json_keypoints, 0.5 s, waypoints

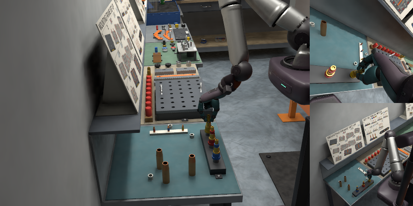R 383 -48 105, 1 2 -100, 88 -47 0, 9, tips 16 34 125, 24 56 125, 6 59 125, -10 42 56, -22 41 51. Base. Camera 651 1075 753, -5 -89 -45, -100 8 -6
{"arm": {"points": [382.1, -49.5, 225.5, 370.5, -40.9, 105.5, 395.9, -54.3, 105.5], "thumb": [15.6, 34.0, 124.6], "index": [23.9, 56.2, 125.0], "middle": [5.7, 59.3, 125.5], "ring": [-9.8, 42.0, 56.1], "little": [-21.8, 41.0, 50.9]}, "base": [0.0, 0.0, 0.000]}

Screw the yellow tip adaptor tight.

{"arm": {"points": [381.3, -46.6, 224.9, 382.1, -36.7, 104.9, 380.2, -56.6, 104.9], "thumb": [17.0, 51.5, 118.6], "index": [22.1, 50.9, 123.3], "middle": [5.8, 50.6, 121.6], "ring": [-10.0, 41.2, 57.3], "little": [-21.0, 40.3, 51.4]}, "base": [-0.1, -0.1, 0.000]}
